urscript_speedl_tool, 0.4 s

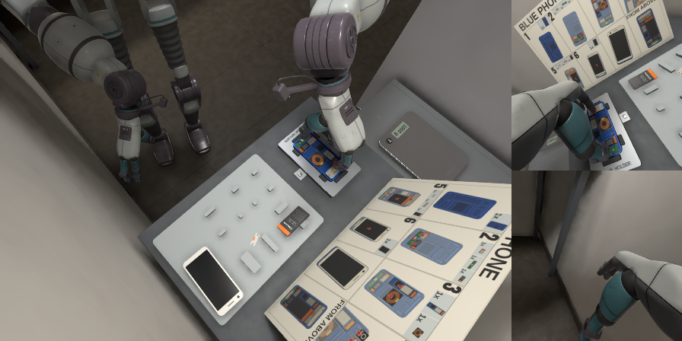R -323 909 402, 1 100 0, -22 0 -98, 119, tips 21 -14 152, 30 130 154, 6 130 155. L 182 595 296, -9 99 9, -73 -12 68, 53, tips 22 -7 153, 22 -108 155, 9 -54 93. Base. Camera 1482, 5 93 38, 100 -5 0

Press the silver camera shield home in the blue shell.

speedl(in_tool([0.000, 0.000, 0.000, 0.00, 0.00, 0.00]), a=5) # right
rq_move(0) # right
set_thumb([0.000, 0.000, 0.000]) # right
set_index([0.000, 0.000, 0.000]) # right
set_middle([0.000, 0.000, 0.000]) # right
speedl(in_tool([-0.001, 0.000, 0.026, 0.00, 0.00, 0.00]), a=5) # left
rq_move(142) # left
set_thumb([0.000, 0.000, 0.000]) # left
set_index([0.000, 0.000, 0.000]) # left
set_middle([0.000, 0.000, 0.000]) # left
set_base([0.000, 0.000, 0.000])
